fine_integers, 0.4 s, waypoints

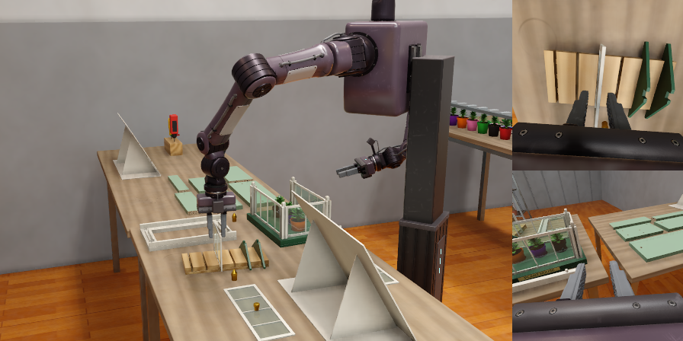R 294 -276 140, 78 56 -26, 59 -81 0, 34. L 392 410 100, 0 0 -100, -72 -69 0, 26. Base. Camera -582 1760 732, 51 -82 -26, -85 -52 -1
29377,-27585,14019,-21297,-6923,-16278,3422,39208,41000,10016,28895,-12323,17,2639,0,0,0

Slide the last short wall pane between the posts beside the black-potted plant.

29389,-27589,14006,-21292,-6914,-16275,3422,39217,41053,9749,28901,-12324,22,39,-10,10,0
